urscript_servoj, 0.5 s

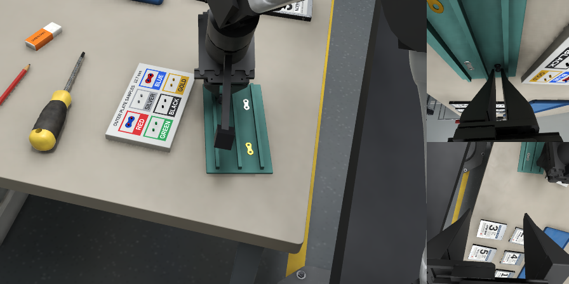R joints 16 -21 115 76 80 87, 244 -171 217, 11 21 -97, 93 32 17, 75. L joints 44 31 105 16 75 -23, 364 -27 18, 15 -49 -86, 94 33 -2, 9. Camera 255 495 548, 14 -62 -77, -95 -29 6
servoj([0.2869, -0.3578, 2.0028, 1.3299, 1.4012, 1.5248]) # right
rq_move(0) # right
servoj([0.7634, 0.5394, 1.8354, 0.2813, 1.3174, -0.4014]) # left
rq_move(224) # left

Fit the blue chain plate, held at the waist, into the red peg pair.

servoj([0.7622, 0.5418, 1.8353, 0.2715, 1.3121, -0.4014]) # left
rq_move(255) # left
